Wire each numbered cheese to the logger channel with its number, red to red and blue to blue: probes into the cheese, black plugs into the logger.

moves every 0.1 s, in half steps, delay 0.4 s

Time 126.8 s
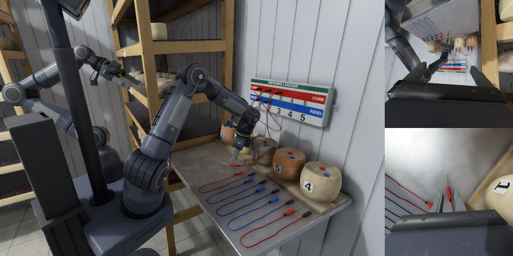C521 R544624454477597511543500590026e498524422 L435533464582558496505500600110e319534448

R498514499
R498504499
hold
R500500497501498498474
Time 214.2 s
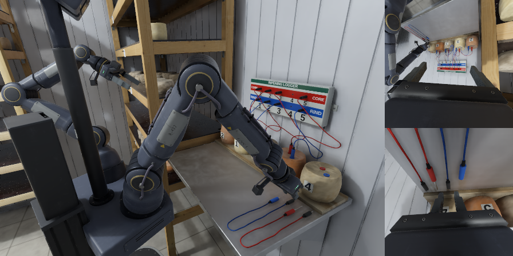C521 R583625390551582526455500589026e504517363 L435533463582558496505500600110e319534448

hold
hold
R498502499499500502474
hold
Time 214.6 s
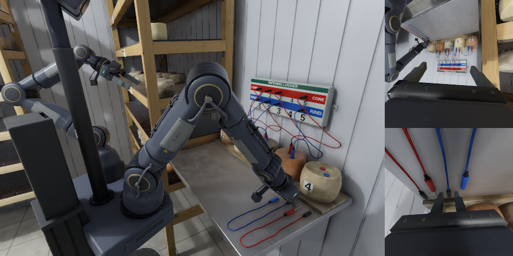C521 R583632390552581526456500590026e508521358 L435533463582558496505500600110e319534448

hold
R498502499500500500500
hold
hold
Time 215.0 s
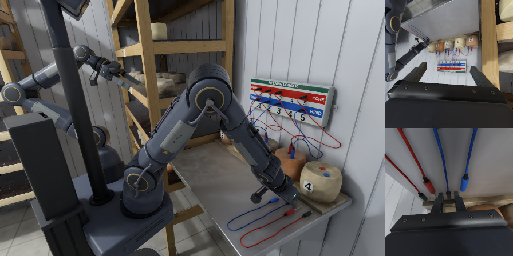C521 R582633390552581526456500590026e509522357 L435533463582558496505500600110e319534448

R500502500
hold
hold
R496484499
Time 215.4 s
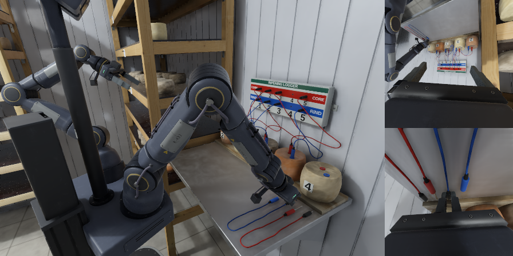C521 R582633390552581526456500590011e509522357 L435533463582558496505500600110e319534448

R493464499
R487440510500498503500
R479430516499498507500
R474420525499496510500e439458535
R468414538500496516500e436466514
